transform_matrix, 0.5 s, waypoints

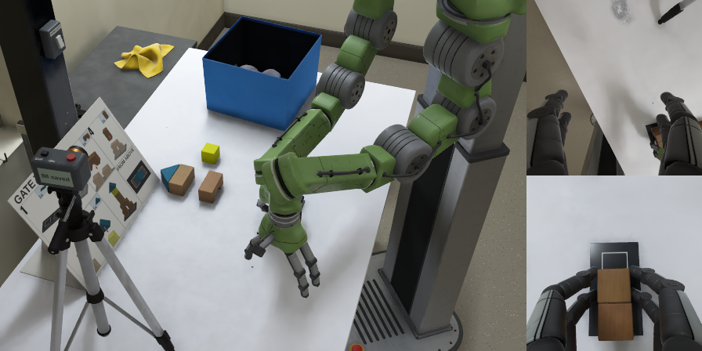R 348 -50 38, -25 -35 -90, -82 58 0, 39, tips 18 -28 147, 18 27 147, -18 27 147, -18 -28 147. L 479 313 249, 0 0 -100, 54 -84 0, 126, tips 18 74 147, 18 -74 147, -18 -74 147, -18 74 147. Base. Camera 786 1124 1297, -23 -70 -67, -95 30 1
right matrix: -0.521 -0.815 -0.253 0.348 -0.735 0.579 -0.353 -0.050 0.434 0.003 -0.901 0.038; gripper: 0.039; thumb: 0.018 -0.028 0.147; index: 0.018 0.027 0.147; middle: -0.018 0.027 0.147; ring: -0.018 -0.028 0.147
left matrix: 0.845 0.535 0.002 0.479 0.535 -0.845 -0.004 0.313 0.000 0.004 -1.000 0.249; gripper: 0.126; thumb: 0.018 0.074 0.147; index: 0.018 -0.074 0.147; middle: -0.018 -0.074 0.147; ring: -0.018 0.074 0.147
base: 0.000 0.000 0.000

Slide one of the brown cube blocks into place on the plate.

right matrix: -0.521 -0.815 -0.253 0.345 -0.735 0.579 -0.353 -0.054 0.434 0.002 -0.901 0.040; gripper: 0.023; thumb: 0.018 -0.016 0.143; index: 0.018 0.009 0.141; middle: -0.018 0.008 0.141; ring: -0.018 -0.009 0.141
left matrix: 0.845 0.535 0.002 0.479 0.535 -0.845 -0.003 0.313 0.000 0.004 -1.000 0.249
